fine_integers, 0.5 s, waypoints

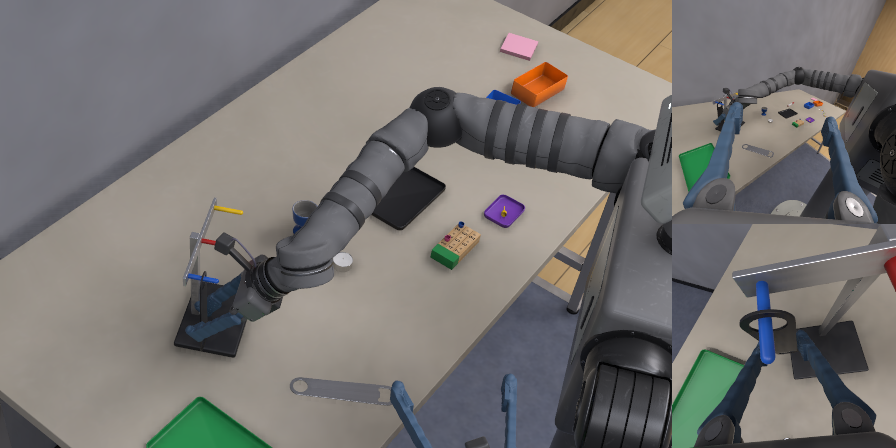R 681 62 897, 64 10 -76, 16 -99 0, 38. L 245 278 1208, 43 -90 -7, -90 -43 3, 124. Camera 220 1059 2233, 17 -69 -71, -94 -32 8
68088,6160,89672,-28867,-2291,-10719,3794,24476,27764,120821,15983,-9757,14593,12400

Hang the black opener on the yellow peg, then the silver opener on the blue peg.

64002,4907,90658,-28832,-2297,-10757,2785,24474,27765,120822,15983,-9757,14592,12400
